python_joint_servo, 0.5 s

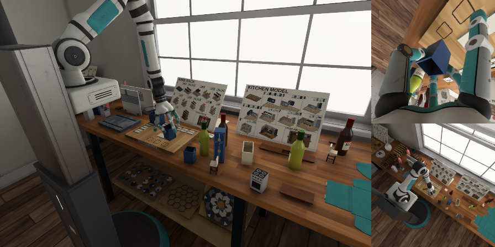R joints 14 45 131 -77 19 75, 378 -162 117, -8 -30 -95, 97 -22 -1, 49, tips 0 -32 147, 98 -32 141, 19 27 146, -18 27 147, -94 -31 143. Torso joints 867. Base. Camera -320 -803 614, 71 54 -45, 58 -81 -6
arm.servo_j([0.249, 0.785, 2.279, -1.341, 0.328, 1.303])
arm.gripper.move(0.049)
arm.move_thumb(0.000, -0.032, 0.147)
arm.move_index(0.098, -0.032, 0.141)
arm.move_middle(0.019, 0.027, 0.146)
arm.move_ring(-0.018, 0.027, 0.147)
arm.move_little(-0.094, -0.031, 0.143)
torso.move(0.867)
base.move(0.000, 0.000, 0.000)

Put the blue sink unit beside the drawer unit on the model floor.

arm.servo_j([0.227, 0.763, 2.203, -0.586, 0.217, 1.399])
arm.gripper.move(0.034)
arm.move_thumb(0.000, -0.018, 0.141)
arm.move_index(0.096, -0.031, 0.142)
arm.move_middle(0.015, 0.016, 0.142)
arm.move_ring(-0.015, 0.015, 0.143)
arm.move_little(-0.090, -0.030, 0.145)
